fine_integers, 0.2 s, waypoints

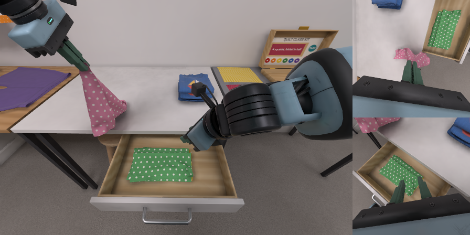R 494 -38 901, 47 38 -80, 74 -66 13, 33. L 592 251 1068, 37 -17 -91, -93 2 -38, 2. Base. Head 0 42. Camera 231 0 1204, 74 0 -67, 0 -100 0
49418,-3792,90124,-25717,-12222,-9266,3329,59222,25082,106792,-20134,21298,-5723,241,0,0,0,1,7326

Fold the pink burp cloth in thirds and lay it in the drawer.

49412,-3785,90126,-25736,-12194,-9267,3329,59319,25583,106570,-19781,21519,-5684,0,19,-5,0,1,7319
